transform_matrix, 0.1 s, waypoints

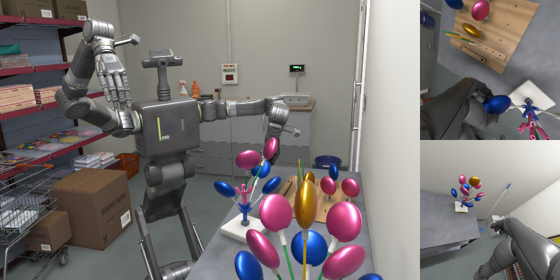R 519 -322 1408, -1 0 -100, 100 0 -1, 96, tips 15 -12 123, 21 106 124, 4 106 125, -13 107 122, -28 104 102. L 417 254 1051, -6 -69 -72, 33 -69 64, 32, tips 15 -23 126, 21 -70 126, 4 -69 125, -10 -40 66, -22 -39 60. Base. Camera 1467 -534 1547, -85 44 -28, 47 88 -6
right matrix: 0.000 1.000 -0.006 0.519 1.000 0.000 0.003 -0.322 0.003 -0.006 -1.000 1.408; gripper: 0.096; thumb: 0.015 -0.012 0.123; index: 0.021 0.106 0.124; middle: 0.004 0.106 0.125; ring: -0.013 0.107 0.122; little: -0.028 0.104 0.102
left matrix: 0.942 0.329 -0.064 0.417 0.196 -0.695 -0.692 0.254 -0.273 0.639 -0.719 1.051; gripper: 0.032; thumb: 0.015 -0.023 0.126; index: 0.021 -0.070 0.126; middle: 0.004 -0.069 0.125; ring: -0.010 -0.040 0.066; little: -0.022 -0.039 0.060
base: 0.000 0.000 0.000

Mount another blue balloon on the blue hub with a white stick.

right matrix: 0.000 1.000 -0.003 0.518 1.000 0.000 0.001 -0.321 0.001 -0.003 -1.000 1.409
left matrix: 0.942 0.331 -0.053 0.416 0.206 -0.696 -0.688 0.259 -0.265 0.637 -0.724 1.057; gripper: 0.033; thumb: 0.014 -0.023 0.126; index: 0.021 -0.071 0.126; middle: 0.004 -0.070 0.124; ring: -0.010 -0.040 0.064; little: -0.021 -0.039 0.058
base: 0.000 0.000 -0.001
